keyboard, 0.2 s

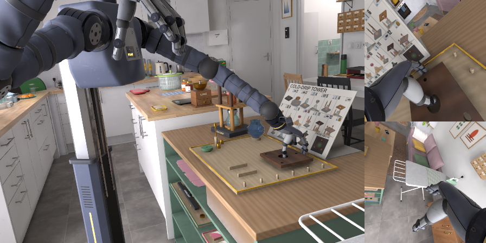R -60 -3 524, 0 100 0, 97 0 -25, 96, tips 15 -12 123, 21 106 124, 4 106 125, -13 107 122, -28 104 102. L 420 460 1139, 0 100 1, -96 0 -29, 75, tips 15 -1 124, 24 -91 125, 6 -92 125, -10 -40 66, -22 -39 59. Base. Camera 496, -2 24 97, 100 9 0

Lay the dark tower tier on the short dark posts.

L> a1 f3 x1
